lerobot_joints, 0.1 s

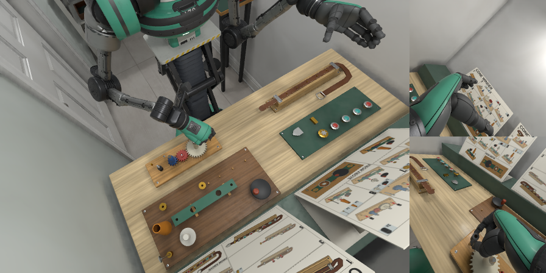R joints -2 34 -13 124 47 -72 11, 376 -124 91, -15 27 -95, 90 43 -2, 4, tips 15 34 124, 16 60 125, 7 45 63, -10 42 56, -22 42 50. L joints 3 -1 16 140 19 -55 74, 486 260 391, 80 -60 -5, -60 -80 -2, 96, tips 15 12 123, 21 -106 124, 4 -106 125, -13 -107 122, -28 -104 102. Torso joints 398. Base. Camera 684 -247 770, -40 14 -91, 51 86 -9
{"right_j1.pos": -1.7, "right_j2.pos": 33.8, "right_j3.pos": -13.1, "right_j4.pos": 124.3, "right_j5.pos": 46.5, "right_j6.pos": -71.6, "right_j7.pos": 10.9, "right_grip.pos": 4, "right_thumb_x.pos": 14.9, "right_thumb_y.pos": 33.5, "right_thumb_z.pos": 123.9, "right_index_x.pos": 16.2, "right_index_y.pos": 59.6, "right_index_z.pos": 125.2, "right_middle_x.pos": 6.8, "right_middle_y.pos": 45.2, "right_middle_z.pos": 63.2, "right_ring_x.pos": -9.9, "right_ring_y.pos": 42.4, "right_ring_z.pos": 55.8, "right_little_x.pos": -22.1, "right_little_y.pos": 42.0, "right_little_z.pos": 50.5, "left_j1.pos": 2.6, "left_j2.pos": -1.2, "left_j3.pos": 16.2, "left_j4.pos": 140.2, "left_j5.pos": 19.3, "left_j6.pos": -55.1, "left_j7.pos": 73.8, "left_grip.pos": 100, "left_thumb_x.pos": 15.1, "left_thumb_y.pos": 12.0, "left_thumb_z.pos": 123.1, "left_index_x.pos": 21.1, "left_index_y.pos": -105.6, "left_index_z.pos": 124.2, "left_middle_x.pos": 4.0, "left_middle_y.pos": -106.2, "left_middle_z.pos": 125.3, "left_ring_x.pos": -12.6, "left_ring_y.pos": -106.9, "left_ring_z.pos": 121.5, "left_little_x.pos": -28.1, "left_little_y.pos": -104.4, "left_little_z.pos": 102.2, "t1.pos": 398.2, "forward.pos": 0.0, "left.pos": 0.0, "turn_left.pos": 0.0}

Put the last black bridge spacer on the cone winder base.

{"right_j1.pos": -2.8, "right_j2.pos": 33.5, "right_j3.pos": -12.6, "right_j4.pos": 123.7, "right_j5.pos": 47.3, "right_j6.pos": -69.5, "right_j7.pos": 9.7, "right_grip.pos": 0, "right_thumb_x.pos": 18.2, "right_thumb_y.pos": 50.2, "right_thumb_z.pos": 118.3, "right_index_x.pos": 18.8, "right_index_y.pos": 43.4, "right_index_z.pos": 119.0, "right_middle_x.pos": 6.8, "right_middle_y.pos": 45.2, "right_middle_z.pos": 63.1, "right_ring_x.pos": -10.0, "right_ring_y.pos": 42.6, "right_ring_z.pos": 55.6, "right_little_x.pos": -21.7, "right_little_y.pos": 42.0, "right_little_z.pos": 50.4, "left_j1.pos": 2.6, "left_j2.pos": -1.2, "left_j3.pos": 16.2, "left_j4.pos": 140.2, "left_j5.pos": 19.3, "left_j6.pos": -55.1, "left_j7.pos": 73.8, "left_grip.pos": 100, "left_thumb_x.pos": 15.0, "left_thumb_y.pos": 12.0, "left_thumb_z.pos": 123.1, "left_index_x.pos": 21.1, "left_index_y.pos": -105.6, "left_index_z.pos": 124.2, "left_middle_x.pos": 4.0, "left_middle_y.pos": -106.2, "left_middle_z.pos": 125.3, "left_ring_x.pos": -12.6, "left_ring_y.pos": -106.9, "left_ring_z.pos": 121.5, "left_little_x.pos": -28.1, "left_little_y.pos": -104.4, "left_little_z.pos": 102.2, "t1.pos": 398.1, "forward.pos": 0.2, "left.pos": 0.1, "turn_left.pos": 0.0}
